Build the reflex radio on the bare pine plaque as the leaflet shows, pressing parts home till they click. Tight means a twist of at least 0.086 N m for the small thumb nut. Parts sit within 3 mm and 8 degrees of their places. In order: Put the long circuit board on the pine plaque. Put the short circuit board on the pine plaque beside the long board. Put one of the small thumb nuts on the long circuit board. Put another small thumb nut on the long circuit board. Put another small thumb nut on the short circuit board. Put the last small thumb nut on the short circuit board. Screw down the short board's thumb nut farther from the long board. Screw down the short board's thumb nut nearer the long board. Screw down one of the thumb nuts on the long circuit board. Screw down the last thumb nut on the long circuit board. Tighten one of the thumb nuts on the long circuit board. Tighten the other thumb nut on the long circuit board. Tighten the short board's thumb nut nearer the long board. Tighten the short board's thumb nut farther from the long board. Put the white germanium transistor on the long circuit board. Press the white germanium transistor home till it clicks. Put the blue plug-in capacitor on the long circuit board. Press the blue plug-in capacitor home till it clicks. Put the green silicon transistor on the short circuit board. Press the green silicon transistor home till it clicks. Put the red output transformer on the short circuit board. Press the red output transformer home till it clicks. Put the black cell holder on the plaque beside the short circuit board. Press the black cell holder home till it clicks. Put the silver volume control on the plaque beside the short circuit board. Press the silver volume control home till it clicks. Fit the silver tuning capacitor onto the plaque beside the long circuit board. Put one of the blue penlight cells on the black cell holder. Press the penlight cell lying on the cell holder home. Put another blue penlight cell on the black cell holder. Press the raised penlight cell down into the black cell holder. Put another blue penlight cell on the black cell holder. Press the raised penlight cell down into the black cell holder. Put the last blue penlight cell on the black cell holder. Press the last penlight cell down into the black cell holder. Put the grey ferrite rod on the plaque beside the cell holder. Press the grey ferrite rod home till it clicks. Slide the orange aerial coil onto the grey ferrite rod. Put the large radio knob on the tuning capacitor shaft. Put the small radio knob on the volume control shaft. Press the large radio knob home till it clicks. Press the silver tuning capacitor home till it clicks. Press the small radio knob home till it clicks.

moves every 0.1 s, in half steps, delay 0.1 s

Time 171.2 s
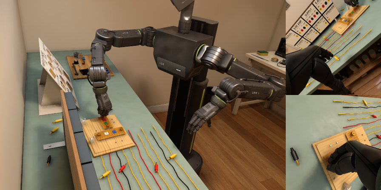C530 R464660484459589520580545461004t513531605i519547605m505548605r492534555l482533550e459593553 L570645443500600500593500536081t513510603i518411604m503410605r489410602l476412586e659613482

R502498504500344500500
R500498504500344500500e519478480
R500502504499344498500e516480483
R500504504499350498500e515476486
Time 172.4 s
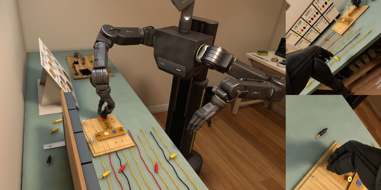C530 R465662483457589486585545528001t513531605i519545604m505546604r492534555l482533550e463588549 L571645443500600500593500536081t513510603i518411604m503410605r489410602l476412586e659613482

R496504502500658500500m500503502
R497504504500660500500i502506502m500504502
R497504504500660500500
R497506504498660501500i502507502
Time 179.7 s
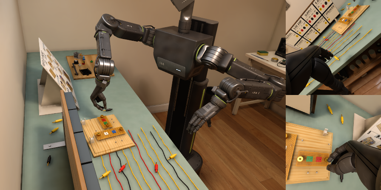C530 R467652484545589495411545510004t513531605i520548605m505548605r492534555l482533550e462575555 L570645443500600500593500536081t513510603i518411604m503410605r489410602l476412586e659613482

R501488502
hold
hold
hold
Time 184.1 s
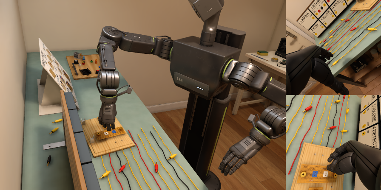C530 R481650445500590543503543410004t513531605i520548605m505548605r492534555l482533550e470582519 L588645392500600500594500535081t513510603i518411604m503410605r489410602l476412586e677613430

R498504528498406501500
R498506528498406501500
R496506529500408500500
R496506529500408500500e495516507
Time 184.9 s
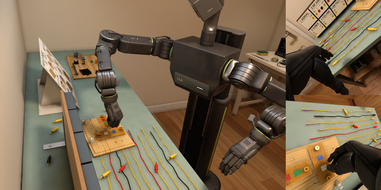C530 R479652453462590522578543454004t513531605i520548605m505548605r492534555l482533550e468587523 L588645392500600500594500535081t513510603i518411604m503410605r489410602l476412586e677613430

R495506531500406500500e502482504
R493506530501406502500e504476503
R493504530500408500500e503478505
R493504530501408502500e504474507
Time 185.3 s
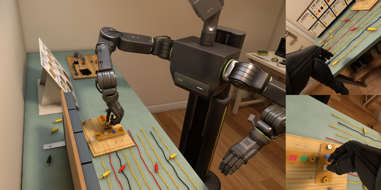C530 R478653457456590500590544498004t513531605i520548605m505548605r492534555l482533550e468584525 L588645392500600500594500535081t513510603i518411604m503410605r489410602l476412586e677613430

R491506531501408502500e504476507
R491506531501406502500e502480508
R490506529500408500500e503478510
R490506529500408500500e501482511
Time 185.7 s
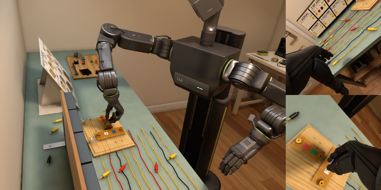C530 R476654460461589479579545542004t513531605i520548605m505548605r492534555l482533550e468581526 L588645392500600500594500535081t513510603i518411604m503410605r489410602l476412586e677613430

R489510528501410502500e499488516
R490516525501422502500
R492520520501436502500
R495518513500460500500
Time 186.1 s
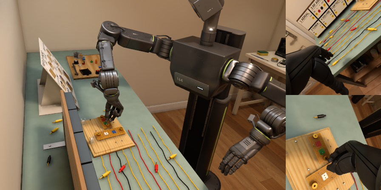C530 R475656464474589463551545573004t513531605i520548605m505548605r492534555l482533550e468578528 L588645392500600500594500535081t513510603i518411604m503410605r489410602l476412586e677613430

R497510508500478500500
hold
hold
hold
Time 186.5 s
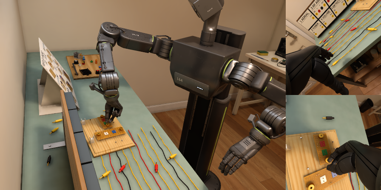C530 R475658465479589460541545579004t513531605i520548605m505548605r492534555l482533550e467580529 L588645392500600500594500535081t513510603i518411604m503410605r489410602l476412586e677613430

hold
R496508506
R495514507
R495518507
R495516504
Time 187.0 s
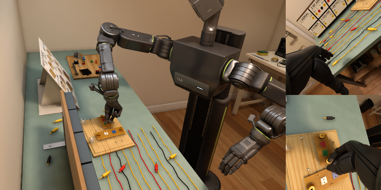C530 R474660465479589460541545579004t513531605i520548605m505548605r492534555l482533550e467581529 L588645392500600500594500535081t513510603i518411604m503410605r489410602l476412586e677613430

R497514504
R498514501498508501500
R500510500498548501500e502502490
R499508498498594501500e503498492
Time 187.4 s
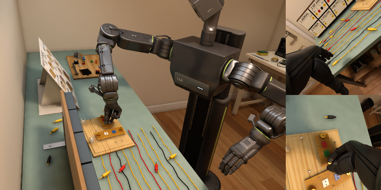C530 R474661466477589461546545577003t513531605i520546605m505547605r492534555l482533550e467582529 L589645393500600500594500535081t513510603i518411604m503410605r489410602l476412586e677613430

R498506496500632500500e502498495
R496506497500650500500
R497506499500658500500i500503501
R496506502500660500500
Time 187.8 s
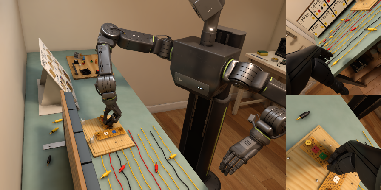C530 R473662466458589483582546535002t513531605i519545604m505546604r492534555l482533550e467581529 L589645392500600500594500535081t513510603i518411604m503410605r489410602l476412586e677613430

R496504502500660500500i501504502m500502502e494510519
R496504502500660500500i501505502m501503502
R497504504498660501500
R496506506498660501500i501506502e493508530
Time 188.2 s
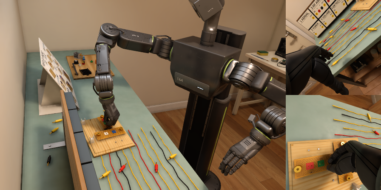C530 R473662467459589521580546461001t513531605i519545605m505546605r492534555l482533550e467582531 L589645392500600500594500535081t513510603i518411604m503410605r489410602l476412586e677613430

R498506505498660501500i502507502m500504502
R498506505497662499500e493512530
R499506507497662499500i502507502
R499506507499662498500m500504502e495510518
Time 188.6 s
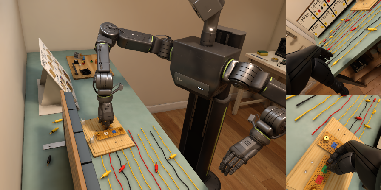C530 R474661467489589544522546414002t513531605i519545605m505547605r492534555l482533550e466582535 L588645392500600500594500535081t513510603i518411604m503410605r489410602l476412586e677613430

R501506506500660500500i502508503
R501506506500660500500i502508502
R501508506500660500500
R503508505500660500500
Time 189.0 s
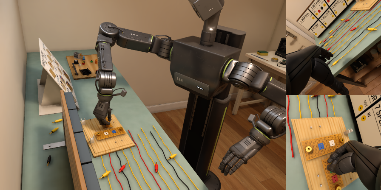C530 R475661467526589537449546427003t513531605i520546605m505547605r492534555l482533550e465582538 L588645392500600500594500535081t513510603i518411604m503410605r489410602l476412586e677613430

R502508504500660500500i502508502m500504501
R502508504501662502500e504496480
R502508504501662502500i502509502e506488472
R502506504501652502500e509484469
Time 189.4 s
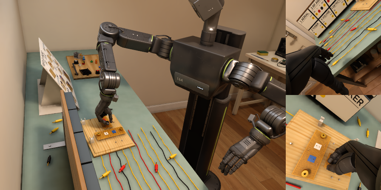C530 R476661466545589499411545502003t513531605i520546605m505548605r492534555l482533550e466581536 L588645393500600500594500535081t513510603i518411604m503410605r489410602l476412586e677613430

R500498504500612500500
R500490504500558500500
R497488504502482499500i502509503
R497490504502416499500
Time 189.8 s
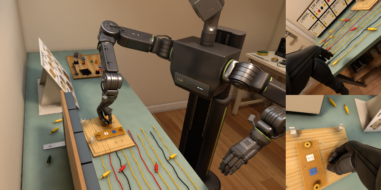C530 R475661466540589479420545540006t513531605i520550606m505550606r492534555l482533550e467579534 L589645392500600500594500535081t513510603i518411604m503410605r489410602l476412586e677613430

R499494503500372500500m500498500
R499498503500352500500i501502500m500497499
R500500500500344500500i501500500m500497499e494514519
R500500500500342500500i500498499
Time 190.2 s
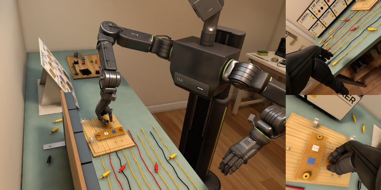C530 R475660467544589513415546475007t513531605i522554607m505549606r492534555l482533550e466581537 L588645392500600500594500535081t513510603i518411604m503410605r489410602l476412586e677613430

R500500500500340500500i499497499e496512506
R500500500498340501500i499496499
R501500502498340501500i499496499
R501498502497340499500e496522497
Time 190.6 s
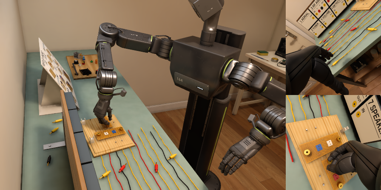C530 R475660468518589542464546419005t513531605i521550606m505548605r492534555l482533550e465584538 L588645392500600500594500535081t513510603i518411604m503410605r489410602l476412586e677613430

R503498501500340500500
R503498501500342500500i499499500
R503500501500340500500e500516482
R501500502499340498500
